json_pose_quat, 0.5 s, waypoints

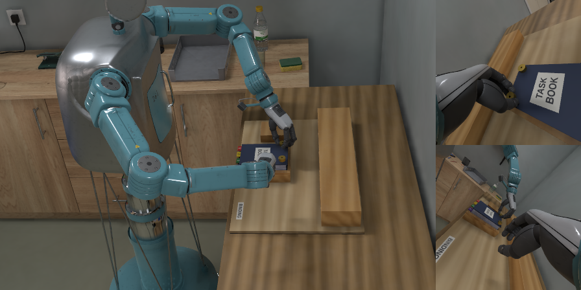R 474 -233 1001, 7 34 -94, 19 92 34, 21, tips 15 29 125, 24 64 126, 6 65 125. L 506 40 933, 0 0 -100, -79 61 0, 14, tips 18 -32 124, 24 -59 125, 7 -62 125. Base. Camera 599 -1634 2138, -15 80 -58, 99 11 -10
{"right": {"position": [0.474, -0.233, 1.001], "rotation": [0.017, 0.101, 0.979, 0.174], "gripper": 0.021, "thumb": [0.015, 0.029, 0.125], "index": [0.024, 0.064, 0.126], "middle": [0.006, 0.065, 0.125]}, "left": {"position": [0.506, 0.040, 0.933], "rotation": [0.001, -0.443, 0.896, -0.002], "gripper": 0.014, "thumb": [0.018, -0.032, 0.124], "index": [0.024, -0.059, 0.125], "middle": [0.007, -0.062, 0.125]}, "base": [0.000, 0.000, 0.000]}

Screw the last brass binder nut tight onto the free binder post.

{"right": {"position": [0.475, -0.233, 1.001], "thumb": [0.014, 0.029, 0.125]}, "left": {"position": [0.509, 0.040, 0.934], "rotation": [0.000, -0.807, 0.591, -0.001], "gripper": 0.025, "thumb": [0.017, -0.025, 0.124], "index": [0.023, -0.068, 0.125], "middle": [0.007, -0.068, 0.125]}}
